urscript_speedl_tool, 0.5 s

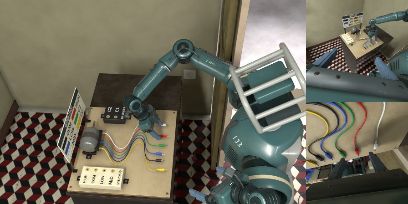R -45 1349 1005, 49 87 -3, 11 -2 99, 68. L 108 1026 569, -61 52 59, 73 11 67, 110. Base. Camera 1398, -4 75 66, 100 5 0

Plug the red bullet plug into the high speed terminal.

speedl(in_tool([0.001, -0.002, 0.005, 0.00, 0.00, 0.00]), a=5) # right
rq_move(205) # right
speedl(in_tool([0.000, 0.000, 0.000, 0.00, 0.00, 0.00]), a=5) # left
rq_move(0) # left
set_base([0.000, 0.000, 0.000])
